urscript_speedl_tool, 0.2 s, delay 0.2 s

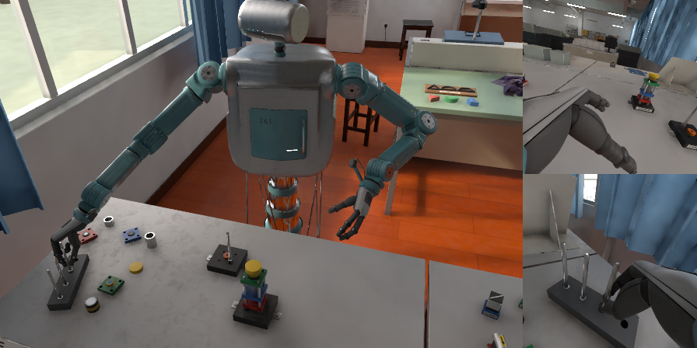R -627 905 914, 6 88 -46, -98 -3 -19, 0, tips 15 37 124, 17 55 125, 6 44 66. L 202 836 987, -78 62 -8, -10 0 99, 96, tips 15 12 123, 21 -106 124, 4 -106 125. Base. Camera 1770, -2 55 84, 100 4 0

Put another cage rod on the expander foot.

speedl(in_tool([0.003, 0.000, -0.006, 0.00, 0.00, 0.00]), a=5) # right
rq_move(255) # right
set_thumb([0.000, 0.000, 0.000]) # right
set_index([0.000, 0.000, 0.000]) # right
set_middle([0.000, 0.000, 0.000]) # right
speedl(in_tool([0.000, 0.000, 0.000, 0.00, 0.00, 0.00]), a=5) # left
rq_move(0) # left
set_thumb([0.000, 0.000, 0.000]) # left
set_index([0.000, 0.000, 0.000]) # left
set_middle([0.000, 0.000, 0.000]) # left
set_base([0.000, 0.000, 0.00])
